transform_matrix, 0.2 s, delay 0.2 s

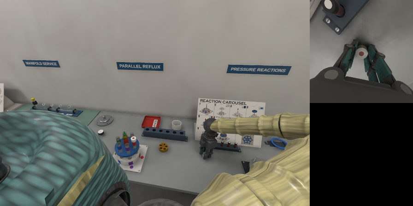R 680 -324 20, -1 0 -100, -80 -61 1, 28. Base. Camera 24 -238 789, 79 29 -54, 32 -95 -4
matrix: 0.606 -0.795 -0.010 0.680 -0.795 -0.606 -0.001 -0.324 -0.005 0.009 -1.000 0.020; gripper: 0.028
base: 0.000 0.000 0.000

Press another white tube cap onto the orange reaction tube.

matrix: 0.606 -0.795 -0.010 0.671 -0.795 -0.606 -0.002 -0.312 -0.005 0.009 -1.000 0.050; gripper: 0.015
